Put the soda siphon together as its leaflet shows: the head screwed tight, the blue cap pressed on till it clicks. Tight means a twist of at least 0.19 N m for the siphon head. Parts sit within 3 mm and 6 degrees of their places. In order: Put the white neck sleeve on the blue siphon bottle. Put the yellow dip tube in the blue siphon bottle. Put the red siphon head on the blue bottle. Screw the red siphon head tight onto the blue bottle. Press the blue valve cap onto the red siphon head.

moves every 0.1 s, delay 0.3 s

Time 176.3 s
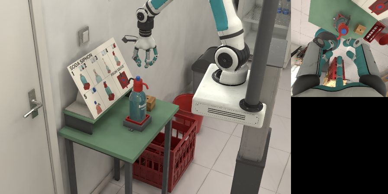C532 R500728696500600500582500557042t500471647i528490647m517523646r483524646l473491647e563600649

hold
hold
hold
hold
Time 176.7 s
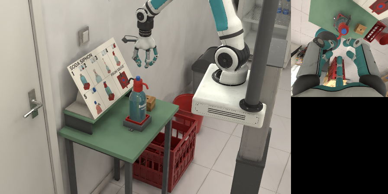C532 R500728696500600500582500557042t500471647i528490647m517523646r483524646l473491647e563600649

hold
hold
hold
hold
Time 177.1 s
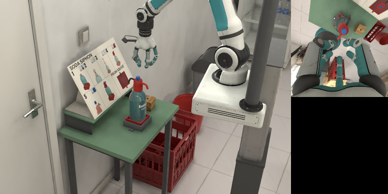C532 R500728696500600500582500557042t500471647i528490647m517523646r483524646l473491647e563600649

done
